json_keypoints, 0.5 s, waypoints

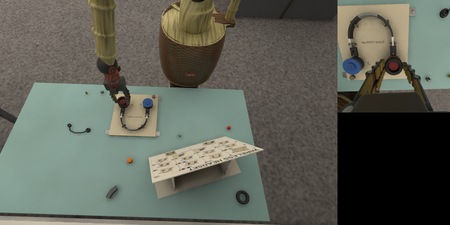R 351 -377 65, 0 0 -100, 1 -100 0, 55. Base. Camera 851 -122 887, -47 1 -88, -3 100 2
{"arm": {"points": [351.4, -376.1, 185.0, 350.4, -339.0, 64.8, 351.2, -414.2, 65.1]}, "base": [0.0, 0.0, 0.000]}

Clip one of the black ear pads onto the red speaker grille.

{"arm": {"points": [351.4, -377.7, 182.7, 350.3, -334.5, 62.9, 351.2, -419.9, 62.5]}, "base": [0.2, 0.1, 0.000]}
